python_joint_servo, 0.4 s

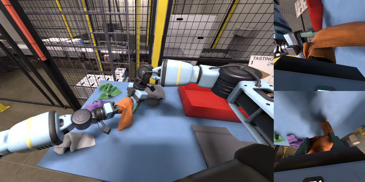R joints 119 31 -97 88 -66 68 -57, 527 -66 126, -14 43 -89, -95 -31 0, 70. L joints 101 36 -96 105 145 0 173, 524 -48 139, 31 -93 -20, 34 30 -89, 8. Torso joints 403. Base. Head -14 40. Camera 197 -21 517, 74 -19 -65, -25 -97 0
right.servo_j([2.077, 0.536, -1.693, 1.537, -1.145, 1.183, -0.989])
right.gripper.move(0.070)
left.servo_j([1.756, 0.620, -1.681, 1.831, 2.529, 0.002, 3.022])
left.gripper.move(0.008)
torso.move(0.403)
base.move(0.000, 0.000, 0.000)
head.move(-0.249, 0.702)

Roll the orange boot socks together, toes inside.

right.servo_j([2.145, 0.479, -1.766, 1.550, -1.252, 1.236, -0.888])
right.gripper.move(0.077)
left.gripper.move(0.009)
